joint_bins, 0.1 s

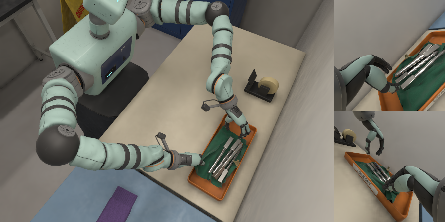R joints 129 66 -139 113 142 21 -14, 583 -144 57, 16 42 -89, 90 32 31, 0, tips 9 41 104, 17 37 104, 1 43 108. L joints 110 43 -91 89 75 -63 97, 653 10 87, 13 -12 -98, -98 15 -14, 40, tips 13 -13 104, 18 -66 105, 4 -66 105. Torso joints 151. Base. Camera 654 -457 883, -28 44 -85, 85 52 -1

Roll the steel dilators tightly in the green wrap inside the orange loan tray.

127 129 130 127 127 127 129 0 128 128 128 128 128 128 128 128 128 128 128 128 128 128 128 128 128 128 128 128 128 128 128 128 128 128 128 128 128 128
